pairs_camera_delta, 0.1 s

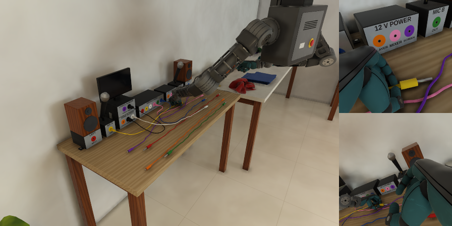R 489 -302 1611, -74 63 -24, -62 -49 62, 9, tips 18 30 106, 18 64 108, 7 43 75, -10 40 66. L 67 -57 1698, 35 63 69, 68 33 -65, 0, tips 18 -36 105, 20 -52 107, 6 -44 71, -10 -41 63. Base. Camera 726, -1 -89 -46

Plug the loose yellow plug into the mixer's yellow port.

R: position x=+0 y=+0 z=+0 grip=+1 thumb thumb_x=+0 thumb_y=+0 thumb_z=+0 index index_x=-1 index_y=+0 index_z=+0 middle middle_x=+0 middle_y=+0 middle_z=+0 ring ring_x=+0 ring_y=+0 ring_z=+0 | L: position x=+1 y=-1 z=-2 rotation rx=-0.1 ry=+0.0 rz=+0.0 grip=+1 thumb thumb_x=+0 thumb_y=-4 thumb_z=-1 index index_x=+0 index_y=+3 index_z=-2 middle middle_x=+0 middle_y=+0 middle_z=-3 ring ring_x=+0 ring_y=+0 ring_z=-3 | base forward=+0 left=+0 turn_left=+0.0
